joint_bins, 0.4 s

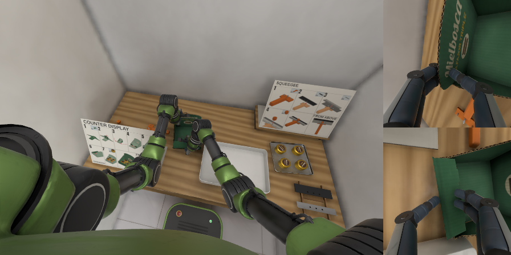R joints -32 21 66 27 -101 20, 495 129 56, 23 37 -90, 96 7 27, 27, tips 0 -23 145, 12 22 147, -12 20 147. L joints 1 18 82 7 -102 6, 654 209 123, 60 -4 -80, -79 -15 -59, 0, tips 0 12 144, 12 -5 145, -12 -4 145. Torso joints 751. Base. Head 12 58. Camera 102 15 922, 52 11 -85, 21 -98 0

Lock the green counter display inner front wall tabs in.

128 129 122 129 129 127 27 128 128 128 128 128 128 128 129 127 128 129 127 128 129 128 0 128 128 128 128 128 128 128 128 128 128 128 128 128 128 128
